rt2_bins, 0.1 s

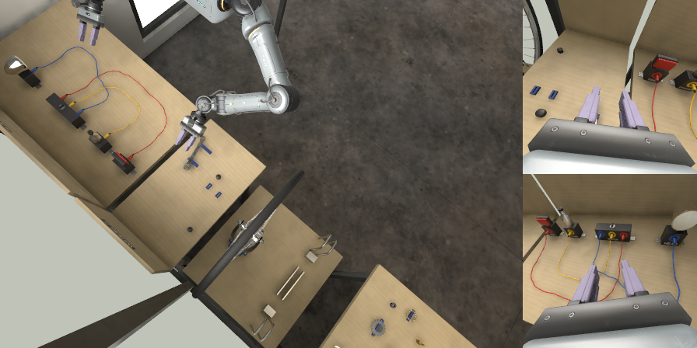R 424 -325 211, 77 28 -58, 34 -94 0, 42. L 482 300 160, 81 8 -57, 9 -100 0, 36. Base. Camera 731 767 1458, -28 -10 -95, -65 75 11

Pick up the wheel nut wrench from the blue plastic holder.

0 128 128 128 128 128 128 142 114 130 116 128 128 136 157 128 128 128
